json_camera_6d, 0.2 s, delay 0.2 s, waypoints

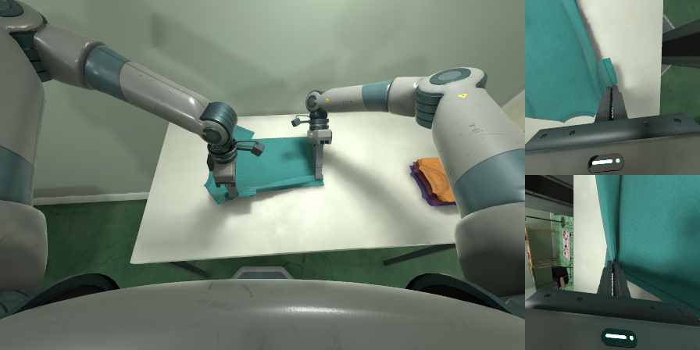R 206 0 727, 5 97 23, -5 -22 97, 4. L -93 52 610, 0 61 79, 5 79 -61, 3. Base. Head 0 57. Camera 637, 0 -54 -84
{"right": {"position": [0.206, 0.000, 0.727], "rotation": [-0.998, 0.055, -0.035, -0.047, -0.224, 0.973], "gripper": 0.004}, "left": {"position": [-0.093, 0.052, 0.610], "rotation": [0.999, -0.045, 0.030, 0.054, 0.789, -0.612], "gripper": 0.003}, "base": [0.000, 0.000, 0.000], "head": [0.000, 1.001]}

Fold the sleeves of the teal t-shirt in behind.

{"right": {"position": [0.206, 0.000, 0.726], "rotation": [-0.998, 0.052, -0.029, -0.040, -0.229, 0.973], "gripper": 0.000}, "left": {"position": [-0.094, 0.032, 0.617], "rotation": [0.999, -0.041, 0.035, 0.054, 0.730, -0.682], "gripper": 0.000}, "base": [0.000, 0.000, 0.000], "head": [0.000, 1.001]}
